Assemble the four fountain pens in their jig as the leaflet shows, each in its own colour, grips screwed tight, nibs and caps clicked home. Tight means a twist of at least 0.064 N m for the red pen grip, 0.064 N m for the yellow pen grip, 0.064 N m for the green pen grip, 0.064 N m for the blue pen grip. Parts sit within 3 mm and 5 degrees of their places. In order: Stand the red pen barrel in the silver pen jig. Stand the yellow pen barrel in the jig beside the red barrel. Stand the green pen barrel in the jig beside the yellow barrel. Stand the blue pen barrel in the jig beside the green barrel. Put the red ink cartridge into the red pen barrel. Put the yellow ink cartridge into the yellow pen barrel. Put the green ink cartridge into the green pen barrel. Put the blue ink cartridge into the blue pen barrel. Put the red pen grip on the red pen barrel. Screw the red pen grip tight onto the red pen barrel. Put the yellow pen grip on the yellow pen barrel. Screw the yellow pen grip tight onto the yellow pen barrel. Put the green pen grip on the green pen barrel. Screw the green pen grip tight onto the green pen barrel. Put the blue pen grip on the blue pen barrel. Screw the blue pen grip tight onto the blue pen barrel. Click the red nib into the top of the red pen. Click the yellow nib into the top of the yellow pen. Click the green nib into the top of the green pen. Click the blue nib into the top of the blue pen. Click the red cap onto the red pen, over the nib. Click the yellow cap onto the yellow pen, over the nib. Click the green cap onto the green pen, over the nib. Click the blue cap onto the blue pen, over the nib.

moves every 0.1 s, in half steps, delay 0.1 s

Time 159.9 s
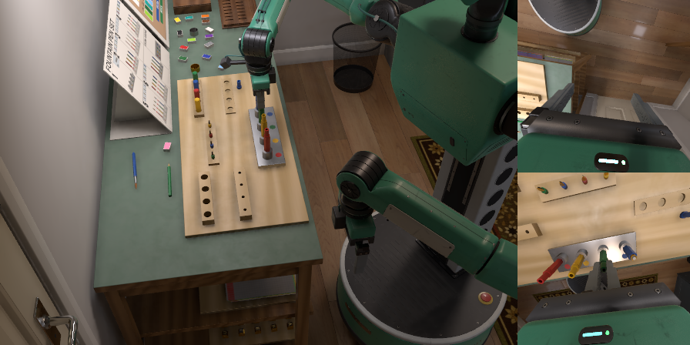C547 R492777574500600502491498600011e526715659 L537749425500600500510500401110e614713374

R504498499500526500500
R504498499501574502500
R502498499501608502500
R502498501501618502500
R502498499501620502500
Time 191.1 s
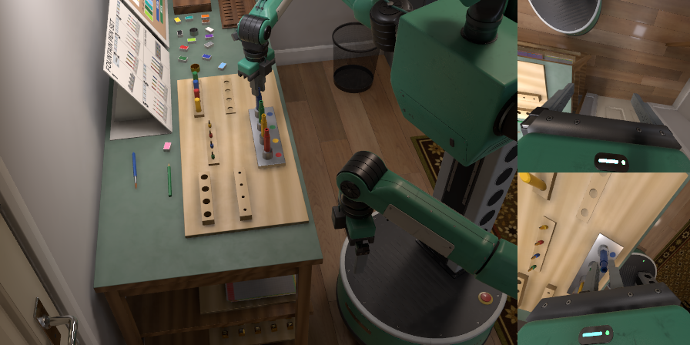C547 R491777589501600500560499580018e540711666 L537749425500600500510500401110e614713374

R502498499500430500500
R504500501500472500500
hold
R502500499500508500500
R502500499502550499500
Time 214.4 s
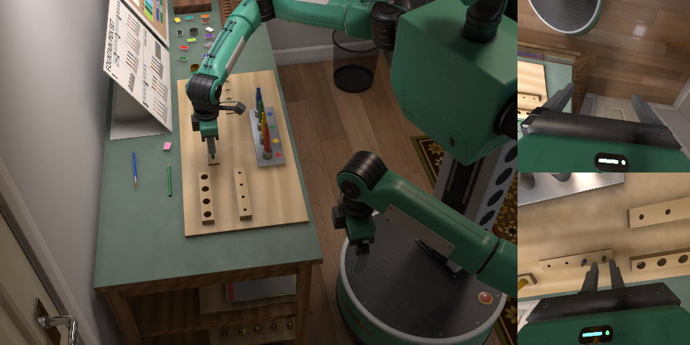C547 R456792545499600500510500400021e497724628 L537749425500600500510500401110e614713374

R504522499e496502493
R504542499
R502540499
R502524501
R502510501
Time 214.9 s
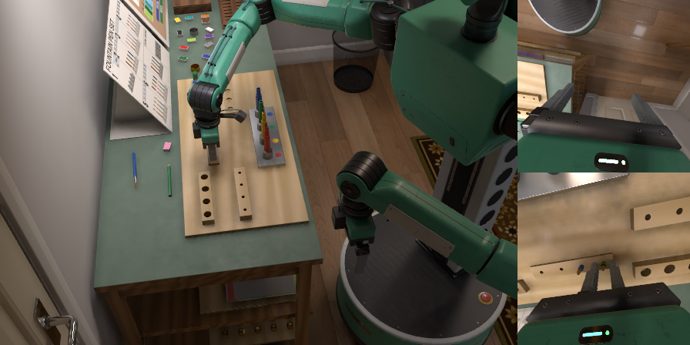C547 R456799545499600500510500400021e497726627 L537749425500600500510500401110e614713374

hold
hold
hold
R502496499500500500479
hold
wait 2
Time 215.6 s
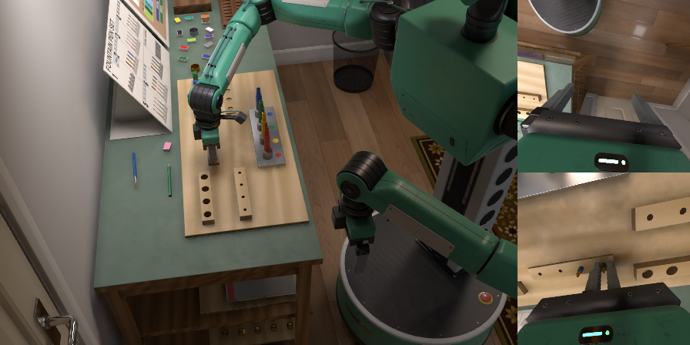C547 R456800545499600500510500400009e497726627 L537749425500600500510500401110e614713374

R502490499
R502476499
R513460509
R532448524
R550442538
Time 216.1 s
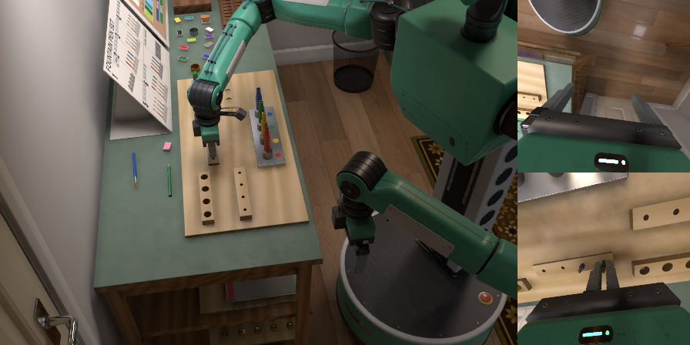C547 R457796546499600500510500400009e497725628 L537749425500600500510500401110e614713374

R561442547
R566446550
R566448550
R566448550
R567448552
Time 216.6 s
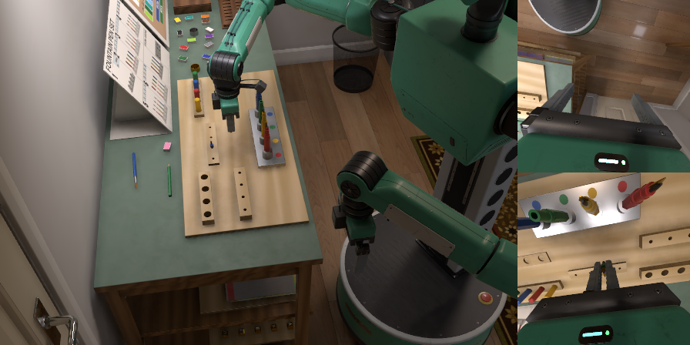C547 R472781558499600500510500400009e508719643 L537749425500600500510500401110e614713374

R567446552
R567448552500500500500
R563460544
R550482538500498500500
R532498524
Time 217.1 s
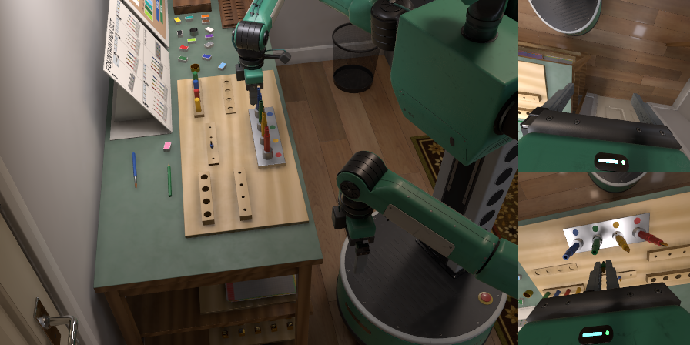C547 R489769571498600499510500400009e524714657 L537749425500600500510500401110e614713374

R515502510
hold
hold
hold
R502500499
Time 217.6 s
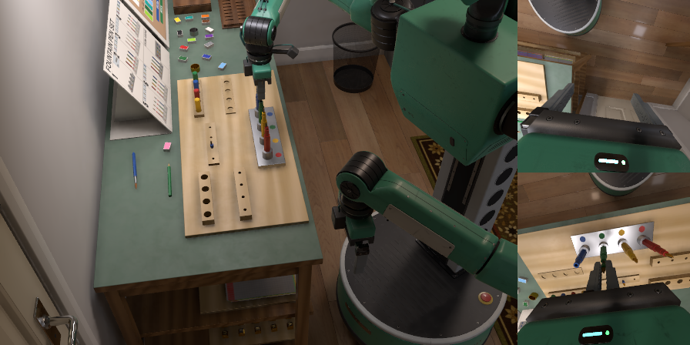C547 R493769574498600499511500401009e528714660 L537749425500600500510500401110e614713374

R502504499499500498500
R502506499
R502506499
R502506499
R502506501
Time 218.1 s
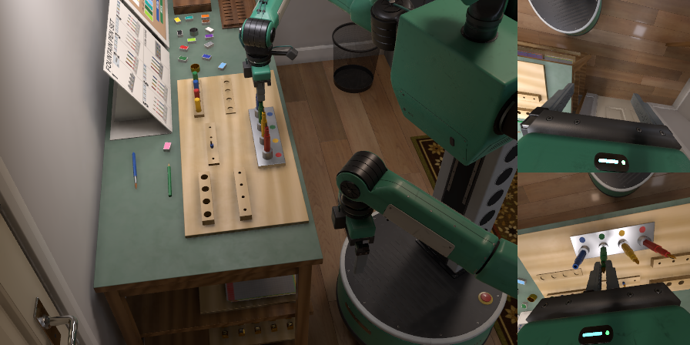C547 R492771574499600499511499401009e528714660 L537749425500600500510500401110e614713374

hold
hold
hold
R504508499
R504516499
R502518499
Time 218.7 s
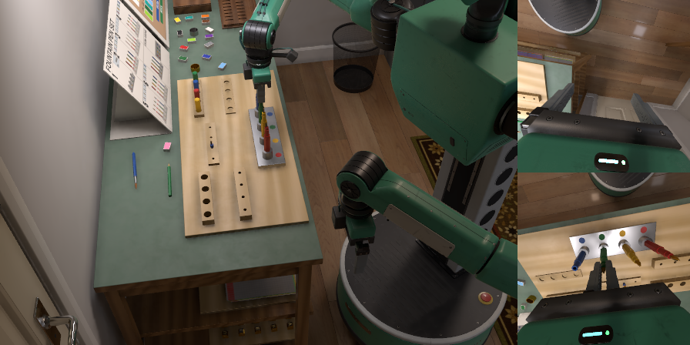C547 R493773574499600499511499401009e528714660 L537749425500600500510500401110e614713374

R502518499
R502520499
hold
hold
hold
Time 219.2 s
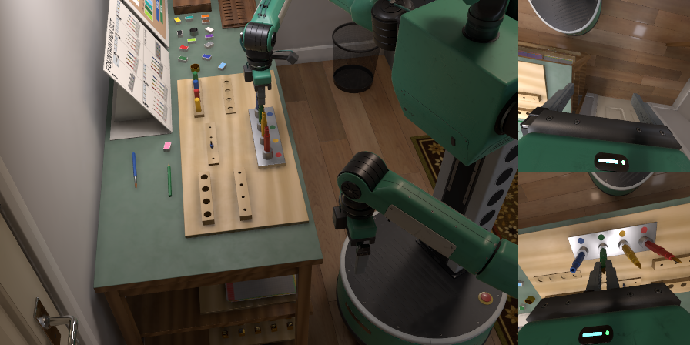C547 R492774573499600499511499401009e527714660 L538749425500600500510500401110e614713374

R503502503
R503490503
R502488501
hold
hold
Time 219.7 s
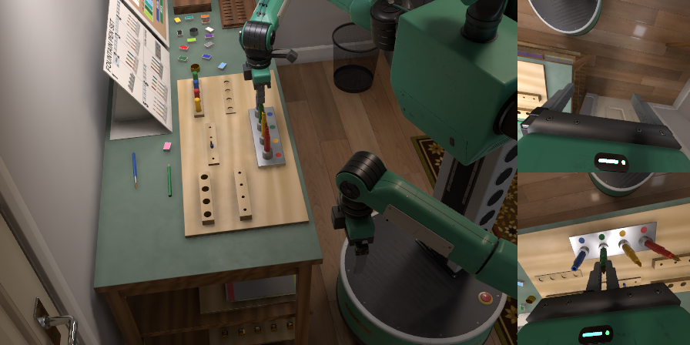C547 R492773574499600499511499401009e528714660 L537749425500600500510500401110e614713374

hold
hold
R502502499
R502506499
R502506499
R502502499500500500512
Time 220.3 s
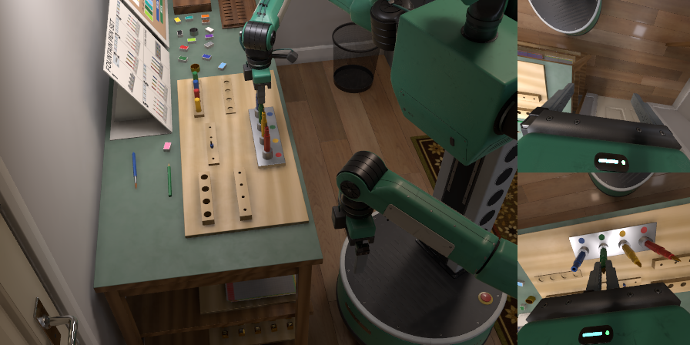C547 R492773574499600499511499401009e528714660 L537749425500600500510500401110e614713374

hold
hold
hold
R502492499
R502462499
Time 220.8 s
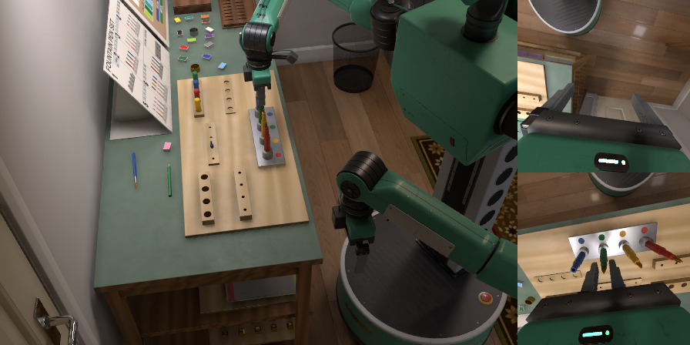C547 R492774574499600499511499401021e528714660 L537749425500600500510500401110e614713374

R502430499
R498410499
R488408493
R456436477
R425472463
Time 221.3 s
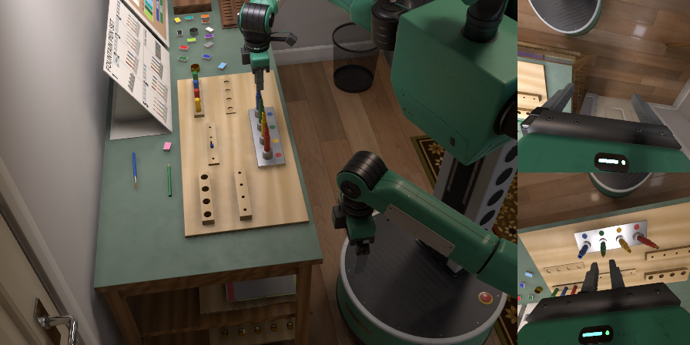C547 R491757573499600499511499401021e526713659 L538749425500600500510500401110e614713374

R408506456502500499500
R411526459
R425552463501502502500e449502454
R437572468e462504463
R442582471e464510460
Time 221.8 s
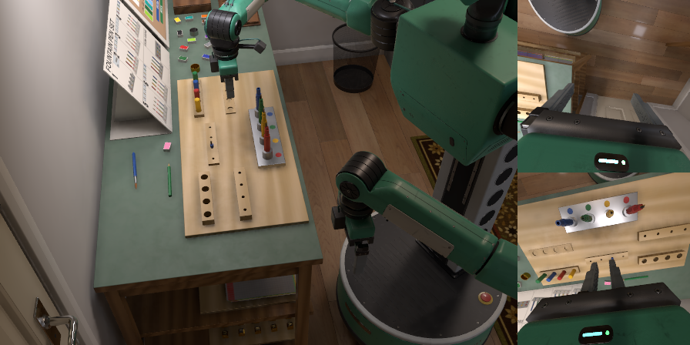C547 R470759563500600500510500401021e511716646 L537749425500600500510500401110e614712374

R442588473
R450590477
R462594484
R481584491
R495568497
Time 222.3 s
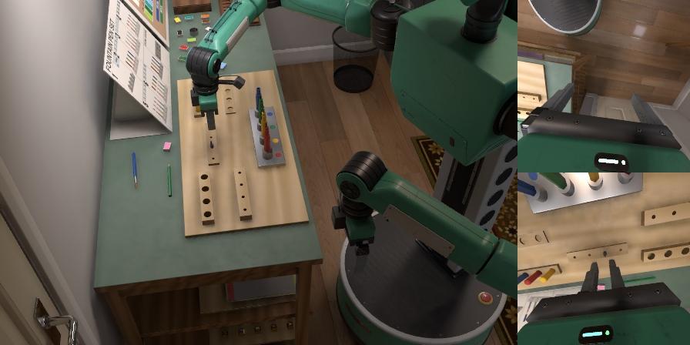C547 R456782557500600500510500400021e503720637 L537749425500600500510500401110e614713374

R502540499
hold
R502500499500502500500
hold
R504502499500500500500
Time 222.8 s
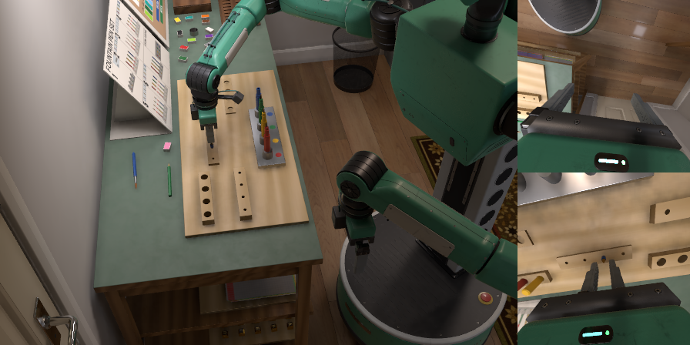C547 R455792557499600500509500400021e502723636 L537749425500600500510500401110e614713374

R504522501
R502542501
R502540499
R502524499
hold
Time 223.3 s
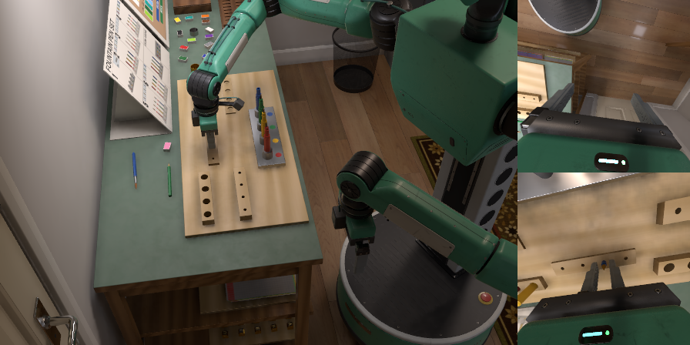C547 R455799557500600500509500400021e502725635 L537749425500600500510500401110e614713374

R502500501
hold
hold
R502498499500500500479
hold
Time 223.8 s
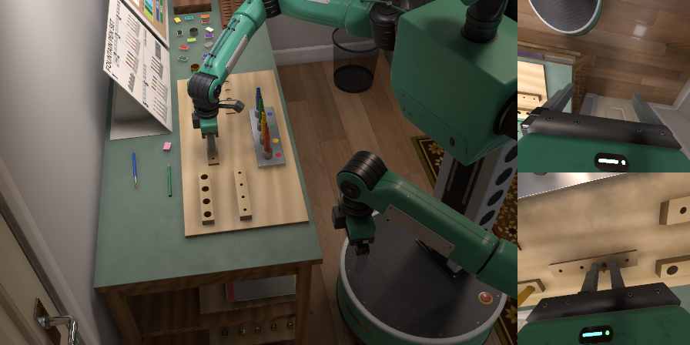C547 R455800557500600500509500400021e502726635 L537749425500600500510500401110e614713374

hold
hold
R502494499
R502482499
R505466503
R522452519
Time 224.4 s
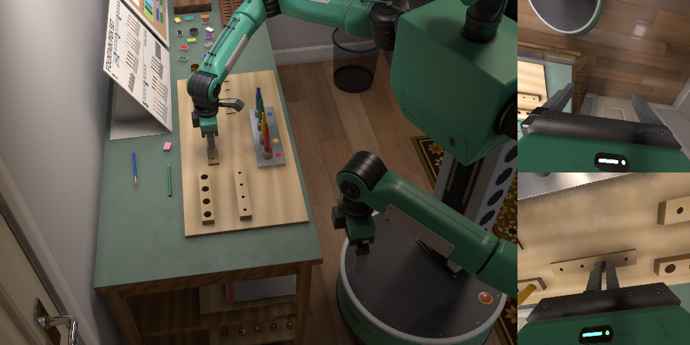C547 R455798557500600500509500400009e502725635 L537749425500600500510500401110e614713374

R542444536
R557442548
R563446553
R566448556
R566448556500500500500
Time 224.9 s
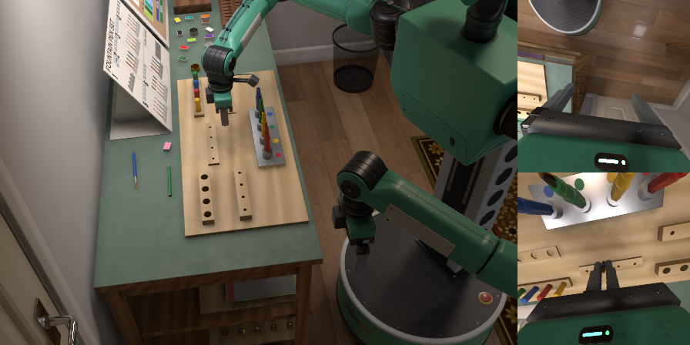C547 R467784568499600499509500400009e511720647 L537749425500600500510500401110e614713374

R566448556
R567446558
R566448556
R564450557500498500500
R554470545e562490534
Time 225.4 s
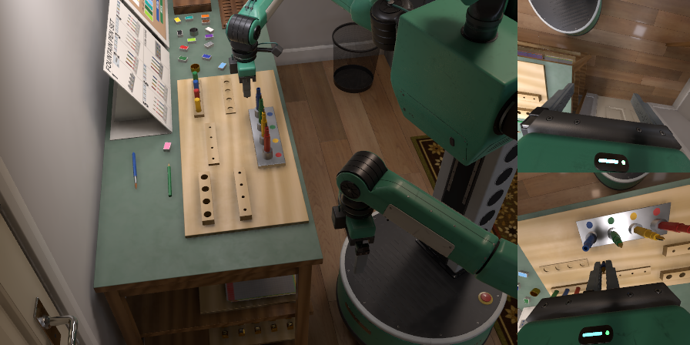C547 R484771583498600499510499400009e530713661 L537749425500600500510500401110e614713374

R541490534e546498524
R522500519
R508500506
hold
hold
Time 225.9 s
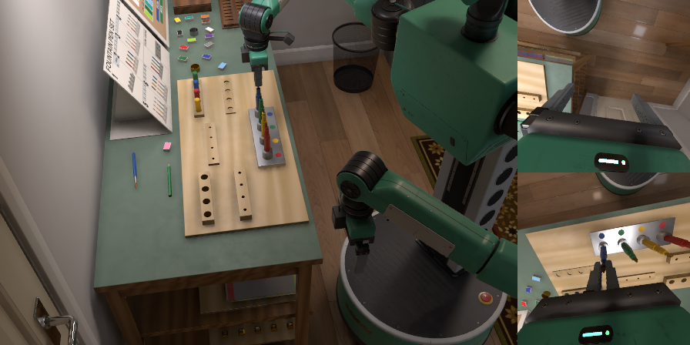C547 R491769589499600499510499401009e541712667 L537749425500600500510500401110e614713374

R502500499
R502504499
R502506499
R504506499
R504506499
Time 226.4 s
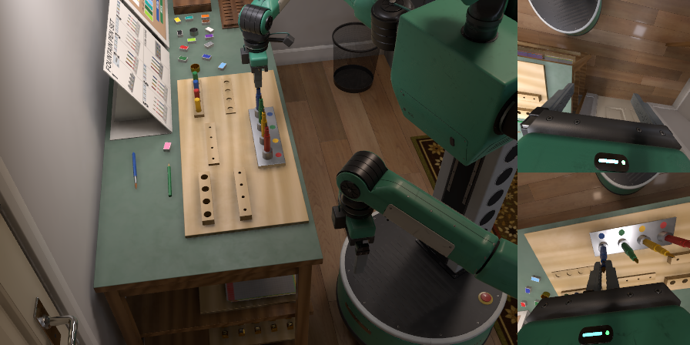C547 R491770589499600499510499401009e541712667 L537749425500600500510500401110e614713374

R502506499
hold
R502500499
hold
hold
R502506501
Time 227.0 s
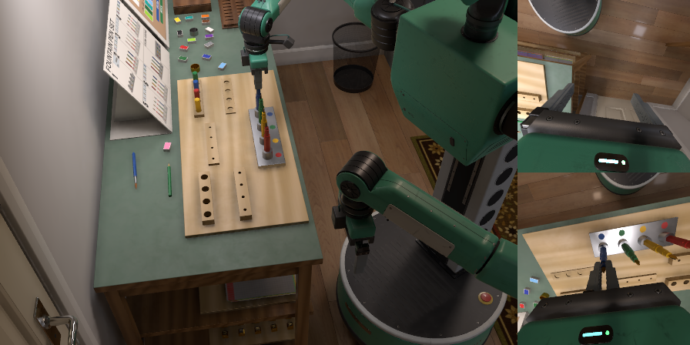C547 R491771589499600499510499401009e541711667 L537749425500600500510500401110e614713374

R504516501
R504520499
R504518499
R502516499499500498500
hold
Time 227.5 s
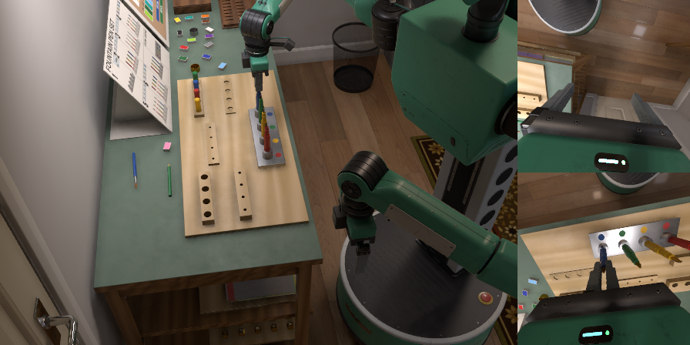C547 R491773588498600499510500401009e541711667 L538749425499600500510500401110e614713374

hold
hold
R502502501
R502490501
R502488501
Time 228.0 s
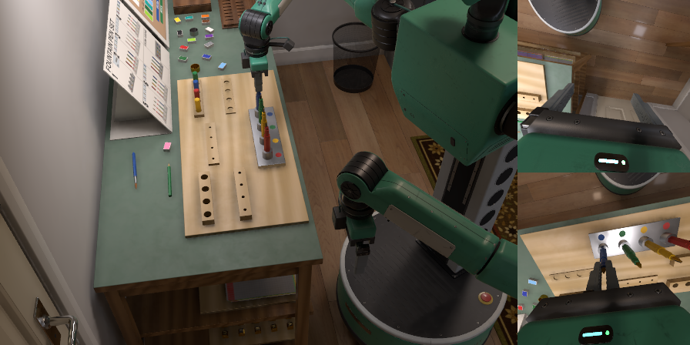C547 R491773589499600499510499401009e541711667 L537749425500600500510500401110e614713374

hold
hold
hold
hold
R502504499
R502508499
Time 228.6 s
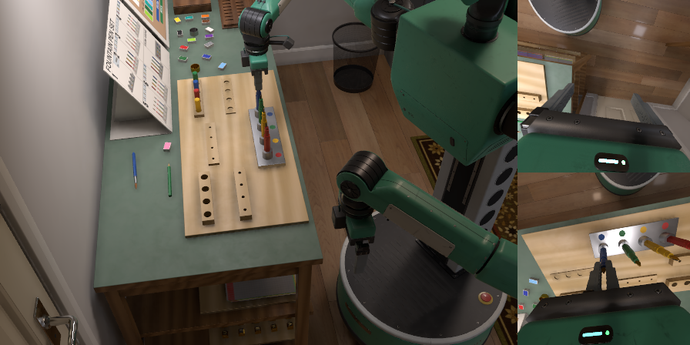C547 R491772589499600499510499401009e541711667 L537749425500600500510500401110e614713374

hold
R504500499500500500512
hold
hold
hold
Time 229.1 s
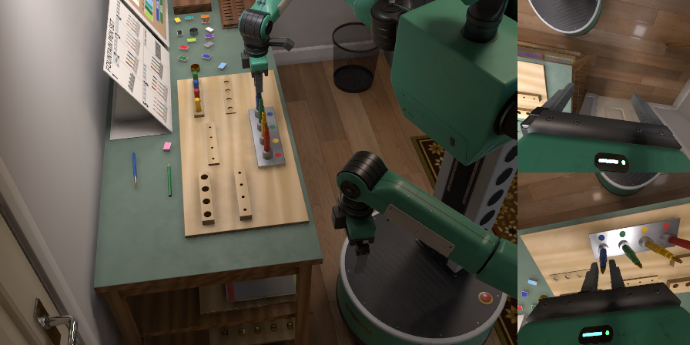C547 R491774589499600499510499401021e541711667 L537749425500600500510500401110e614713374

R502492499
R502462499
R502430499
R498412501
R489412505502500499507
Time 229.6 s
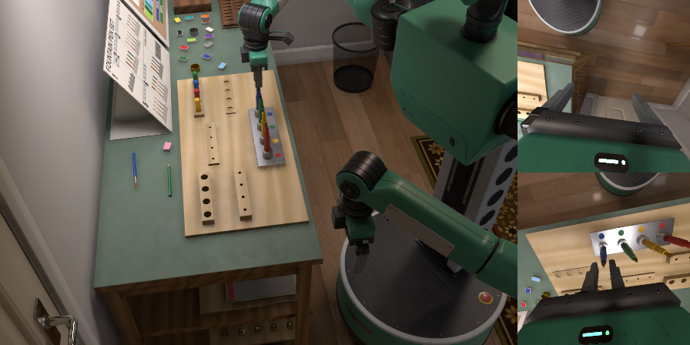C547 R491766589499600499510499401021e541711667 L537749425500600500510500401110e614713374

R461438517502500499500
R432466530
R413492537
R411506538
R414526535
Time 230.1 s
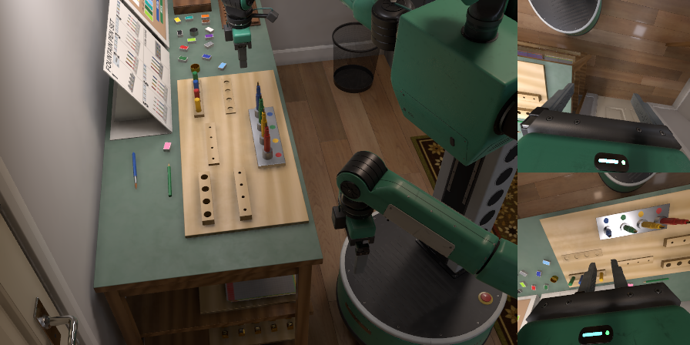C547 R478753594500600499510499401028e537712665 L537749425500600500510500401110e614713374

R420542533
R424552532
R426556532
R426558532
R428560531
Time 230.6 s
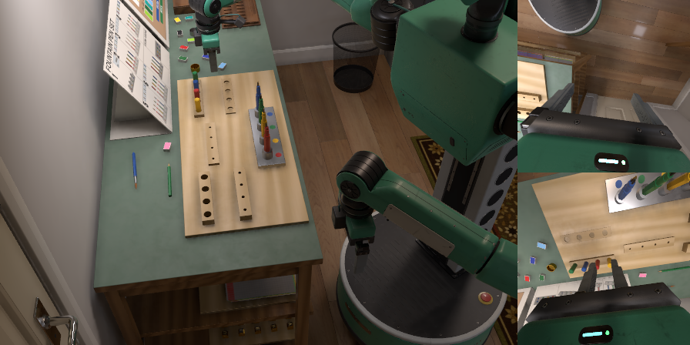C547 R456764603500600499510499401028e529713661 L537749425500600500510500401110e614713374

R439568526
R454576520501502502500
R476572511
R495562504
R502536499
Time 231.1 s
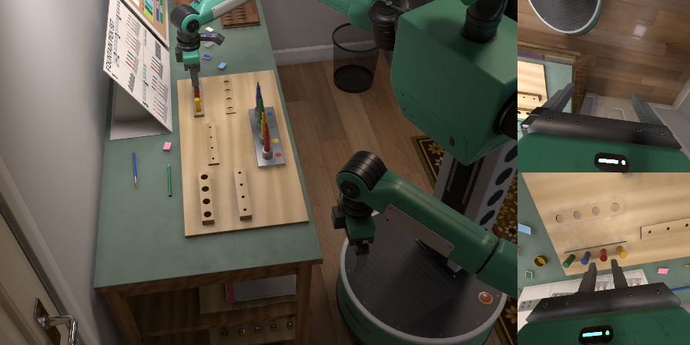C547 R442782610500600499509499400028e522716656 L537749425500600500510500401110e614713374

R502510499
hold
hold
R504520499
R504538499
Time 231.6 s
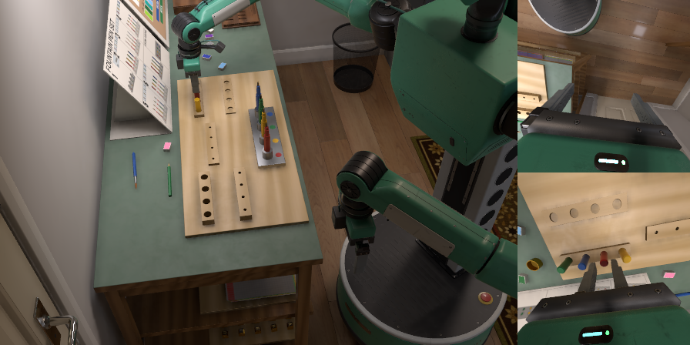C547 R442787610499600500509500400028e522717656 L537749425500600500510500401110e614713374

R502536499
R502520499
R504506499
hold
hold
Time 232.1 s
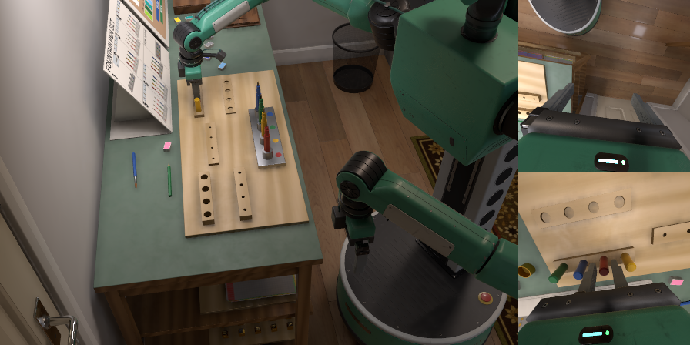C547 R442794610499600500509500400028e521718655 L537749425500600500510500401110e614713374

R502498499
R502498499500500500480
hold
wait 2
R502494499
R502478499
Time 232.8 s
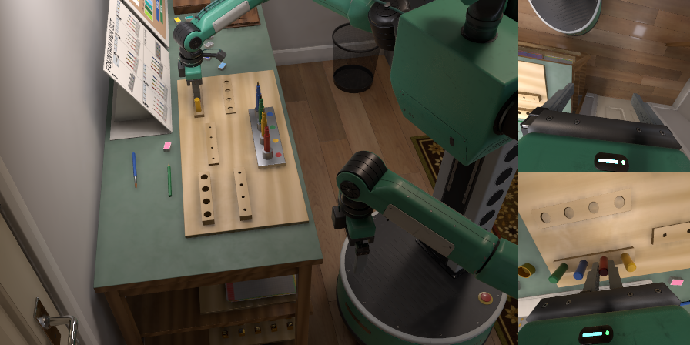C547 R442795610500600500509500400016e521718655 L537749425500600500510500401110e614713374

R505458496
R518442482
R531436464
R549442444
R559452431
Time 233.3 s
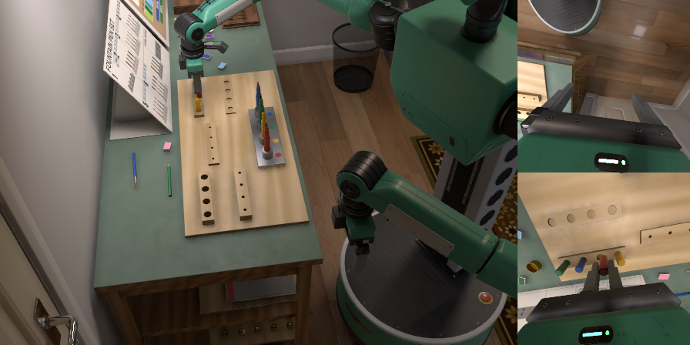C547 R445784606499600500509500400016e523716656 L537749425500600500510500401110e614713374

R565458423
R565458423
R565458423
R567458422
R567458421
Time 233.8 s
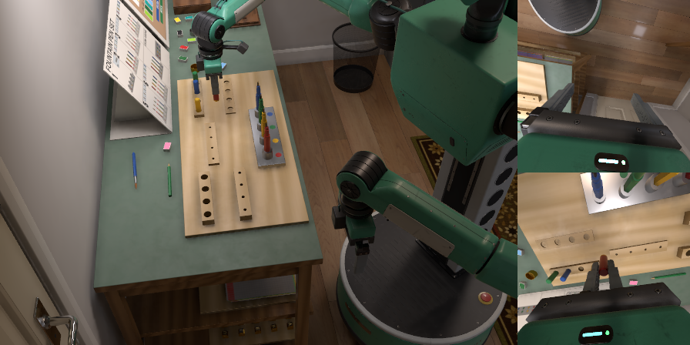C547 R461773587499600500509500400016e523716656 L537749425500600500510500401110e614713374

R565458423
R565458423
R565458423e459504466
R565458423e455502461
R565458423e451504454
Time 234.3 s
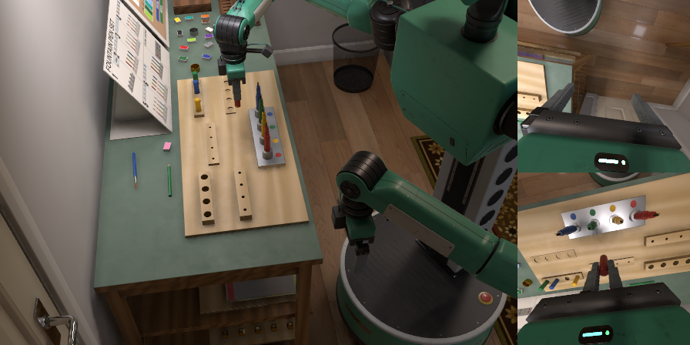C547 R477762566499600500509500400016e515717650 L537749425500600500510500401110e614713374

R567462422e447504445
R564470426e447500438
R555490438
R541508455
R523512477
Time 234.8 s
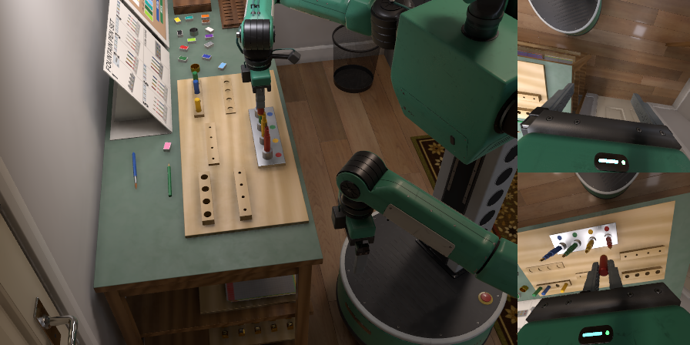C547 R493754547499600500509500400016e503717637 L537749425500600500510500401110e614712374

hold
hold
hold
R502508499e498516499
R500520500e499518496
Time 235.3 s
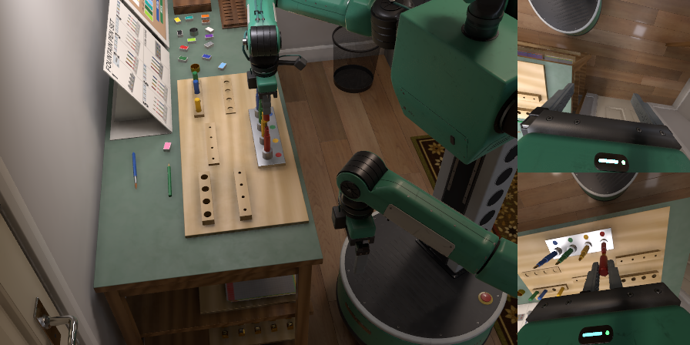C547 R496756544500600499509499400016e501718635 L537749425500600500510500401110e614712374

R500528500e500514500
R502528499
R504528501
R502518499
R502512499
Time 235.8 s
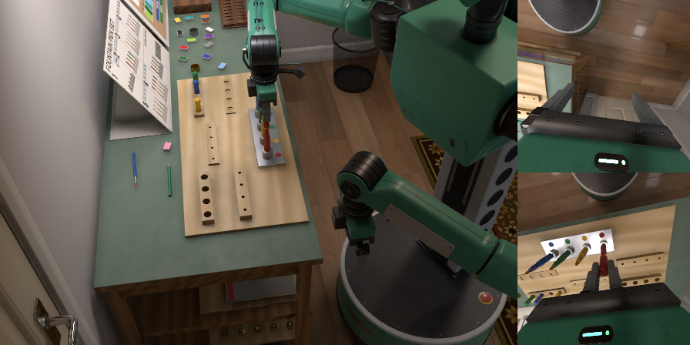C547 R496763544500600499509499400016e502722635 L537749425500600500510500401110e614713374

R502508499
R502508499
R502506501
R502502501
hold
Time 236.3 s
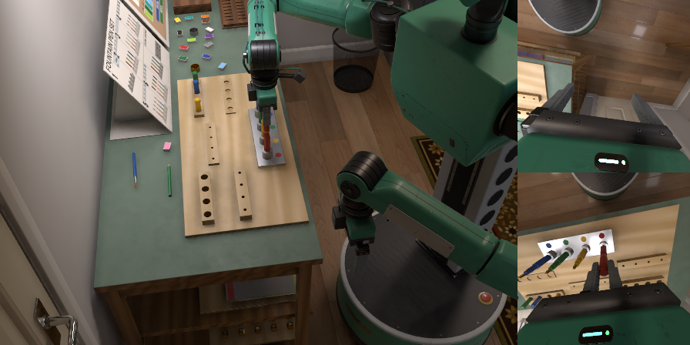C547 R496766544500600500509500400016e502723635 L537749425500600500510500401110e614713374

hold
R502510499
R502522499
R502522499
R502516499
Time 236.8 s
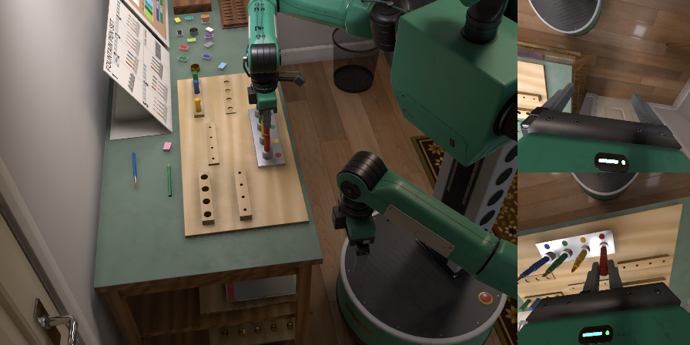C547 R496769544500600500509500400016e502723636 L537749425500600500510500401110e614713374

R502514501
R502516501
R502516499
R500516500499500498500
hold
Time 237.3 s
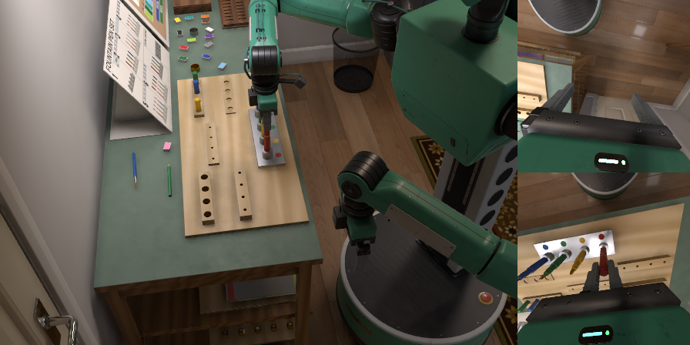C547 R496770543499600500509500400017e502724636 L538749425499600500510500401110e614713374

hold
hold
R504502501
R502490501
R502488501
hold
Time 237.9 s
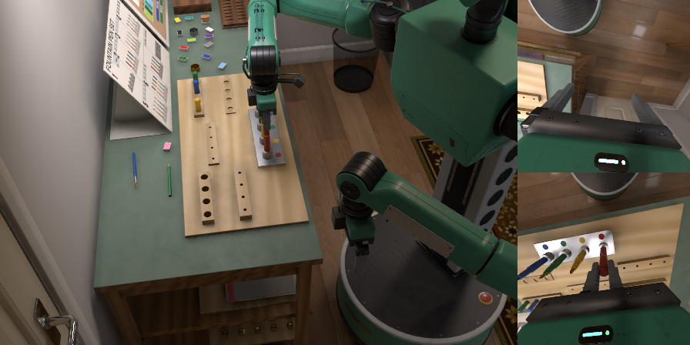C547 R495770544500600499509499400016e502724636 L537749425500600500510500401110e614713374

hold
hold
hold
R502504499
R504508499
hold
